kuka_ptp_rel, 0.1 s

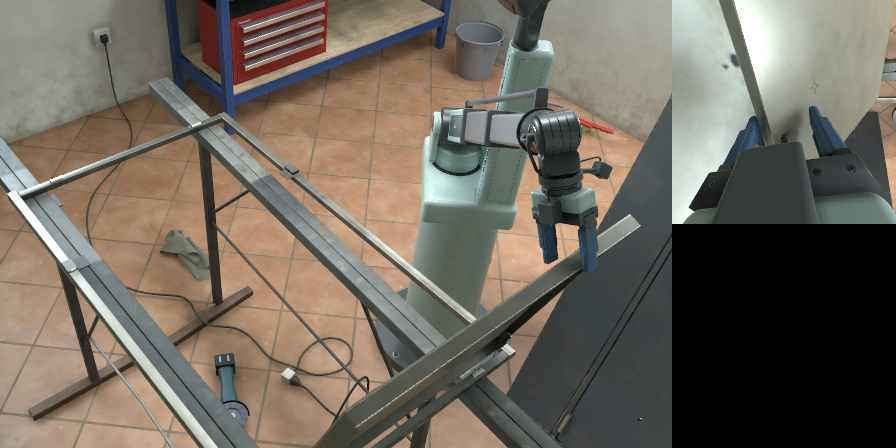R joints -91 124 319 319 16 -100 53, -28 1024 1444, -27 38 -89, 63 -63 -46, 68. Camera 320 1964 2320, 4 -74 -67, -99 -9 5

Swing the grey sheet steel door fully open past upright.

PTP_REL {A1 -0.31, A2 -0.41, A3 0.4, A4 0.4, A5 0.40, A6 1.20, A7 0.26}
GRIP(72.7)
